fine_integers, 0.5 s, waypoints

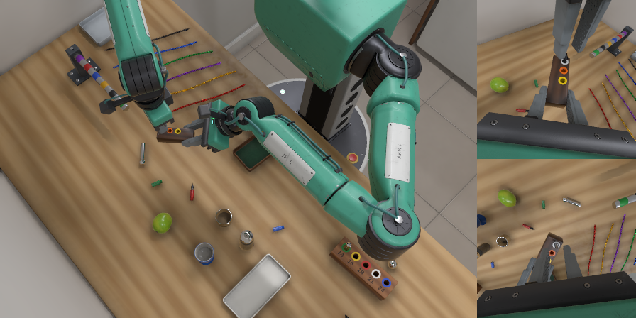R 561 -34 1045, -1 -1 -100, -15 -99 1, 24. L 518 17 1000, 54 -54 -64, -71 -71 1, 31. Camera 755 493 2051, -25 -30 -92, -76 65 -1
56055,-3384,104527,31263,-2327,-198,2398,51813,1727,99959,23893,-9852,11060,3121

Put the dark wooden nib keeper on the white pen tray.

56020,-9480,106722,31270,-2320,-108,2398,53204,9571,99113,25091,-7924,11602,0
